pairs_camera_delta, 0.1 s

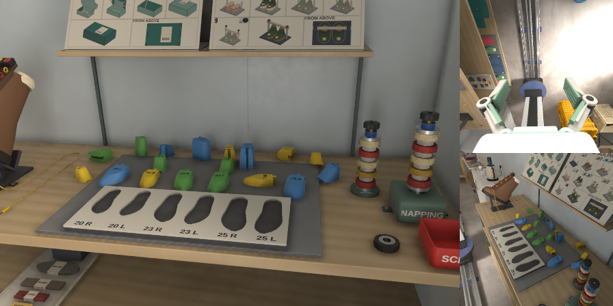R -330 117 408, 2 93 37, -18 37 -91, 96. Base. Camera 532, -2 -93 -37

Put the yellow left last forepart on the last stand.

noop
